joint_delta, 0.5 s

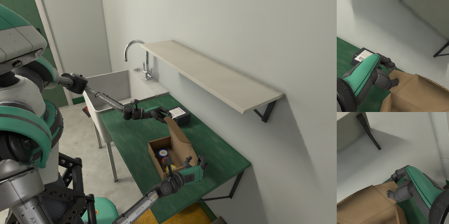R joints 12 45 -28 96 -13 -9 133, 586 -210 164, 56 77 -30, 82 -56 12, 25, tips 15 27 124, 24 66 125, 6 67 125, -10 40 66, -21 39 60. L joints 43 45 -73 96 140 35 -5, 589 88 160, 58 -76 -30, -81 -57 -13, 25, tips 15 -27 125, 24 -66 126, 7 -67 126, -10 -40 66, -22 -39 60. Torso joints 371. Base. Camera 234 -643 807, 35 73 -59, 91 -41 5

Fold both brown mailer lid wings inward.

R404349612566386364478484t500508500i500490500m500491500r500500499l500500500 L474448501527527693474481t500490500i500511500m500511500r500500500l500500500 T499 B500500500
